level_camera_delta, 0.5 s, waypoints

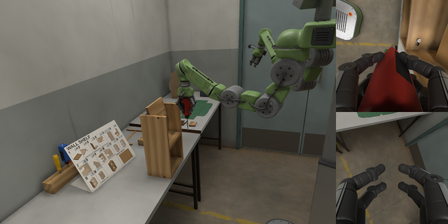R 646 340 1815, -8 87 49, 65 -33 69, 21, tips 19 -19 147, 18 19 147, -18 19 147, -18 -18 147. L 73 478 1281, 2 99 10, -93 -2 37, 22, tips 20 17 144, 18 -20 145, -18 -16 144, -18 15 144. Base. Camera 862, -3 35 94, 100 8 0

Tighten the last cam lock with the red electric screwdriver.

R500500500t500500500i500500500m500501500r500500500 L467500516500500500485t498468481i499549464m501544468r501457469 B500500500
